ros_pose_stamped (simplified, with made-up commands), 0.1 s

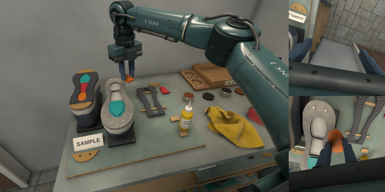R 582 -126 196, 0 1 -100, 32 -95 -1, 27. L 451 284 292, 0 0 -100, 0 100 0, 110. Base. Head -19 38. Camera 111 -29 468, 74 -26 -62, -33 -94 0
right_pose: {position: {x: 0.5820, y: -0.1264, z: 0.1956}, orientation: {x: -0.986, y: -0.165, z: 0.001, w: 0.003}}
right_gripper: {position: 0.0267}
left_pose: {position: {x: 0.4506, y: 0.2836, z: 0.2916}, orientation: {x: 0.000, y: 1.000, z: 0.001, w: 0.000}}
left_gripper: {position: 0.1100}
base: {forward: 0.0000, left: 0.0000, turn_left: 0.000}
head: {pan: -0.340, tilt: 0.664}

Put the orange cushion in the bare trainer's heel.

right_pose: {position: {x: 0.5917, y: -0.0910, z: 0.1939}, orientation: {x: -1.000, y: -0.010, z: 0.000, w: 0.004}}
right_gripper: {position: 0.0218}
left_pose: {position: {x: 0.4506, y: 0.2835, z: 0.2916}, orientation: {x: 0.000, y: 1.000, z: 0.000, w: 0.000}}
base: {forward: -0.0002, left: -0.0002, turn_left: 0.000}
